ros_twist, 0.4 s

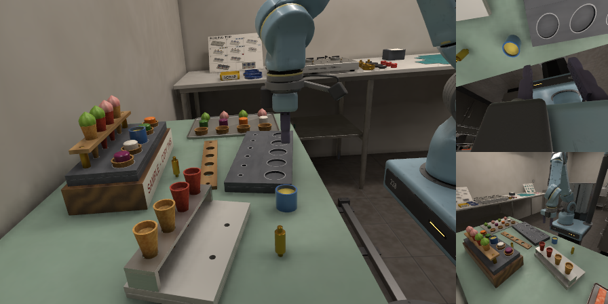R 456 68 986, 0 0 -100, -13 -99 0, 52. Base. Camera 531 637 1186, 6 -93 -37, -100 -3 -8

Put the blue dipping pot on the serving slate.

twist: {linear: {x: 0.006, y: 0.144, z: -0.110}, angular: {x: -0.01, y: 0.01, z: -0.07}}
gripper: {position: 0.052}
cmd_vel: {linear: {x: 0.000, y: 0.000}, angular: {z: 0.000}}
